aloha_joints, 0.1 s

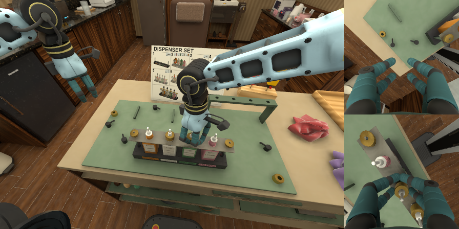R joints 137 8 -128 106 -43 67 99, 374 -37 165, -8 -14 -99, -85 52 0, 0, tips 18 -9 126, 19 3 124, -19 21 131, -19 -21 131. L joints 124 68 -106 100 -75 104 -98, 446 347 259, 0 0 -100, -65 -76 0, 23, tips 19 19 131, 19 -20 131, -19 -20 131, -19 20 131. Torso joints 699. Base. Camera 132 12 548, 66 9 -74, 13 -99 0
[2.167, 1.184, -1.848, 1.752, -1.308, 1.808, -1.705, 0.20, 0.019, 0.019, 0.131, 0.019, -0.020, 0.131, -0.019, -0.020, 0.131, -0.019, 0.020, 0.131, 2.392, 0.132, -2.235, 1.843, -0.751, 1.173, 1.724, 0.00, 0.018, -0.009, 0.126, 0.019, 0.003, 0.124, -0.019, 0.021, 0.131, -0.019, -0.021, 0.131, 0.699, 0.000, 0.000, 0.000]

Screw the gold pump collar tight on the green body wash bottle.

[2.167, 1.185, -1.848, 1.753, -1.307, 1.808, -1.705, 0.20, 0.019, 0.019, 0.132, 0.019, -0.020, 0.131, -0.019, -0.020, 0.131, -0.019, 0.019, 0.131, 2.455, 0.091, -2.320, 1.837, -0.562, 1.095, 2.184, 0.00, 0.018, -0.005, 0.125, 0.019, -0.003, 0.121, -0.019, -0.004, 0.120, -0.019, 0.004, 0.120, 0.699, 0.000, 0.000, 0.000]
